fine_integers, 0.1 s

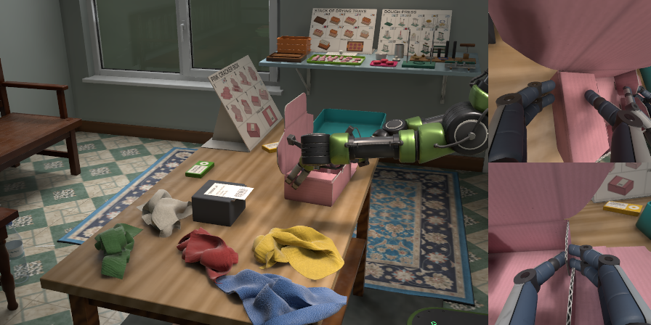R 525 -144 823, 90 -15 -42, -16 -99 0, 0, tips 0 -9 144, 12 5 145, -12 4 144. L 581 51 858, 40 -51 -76, -41 -84 35, 44, tips 0 32 146, 12 -30 146, -12 -30 147. Base. Camera 409 1473 1466, 21 -91 -37, -98 -22 -2
52519,-14427,82290,25647,-2156,16491,0,0,-909,14449,1151,481,14546,-1151,411,14448,58087,5106,85756,25373,-4365,7110,4427,0,3165,14603,1151,-2956,14618,-1151,-2989,14653,0,0,0

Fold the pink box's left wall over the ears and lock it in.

52592,-14166,81819,25318,-2161,16784,0,0,2077,12472,1151,-1981,13205,-1151,-1604,13300,57986,4785,85331,26739,-4011,7793,4457,0,3169,14568,1152,-2930,14606,-1151,-2980,14659,-5,4,-2
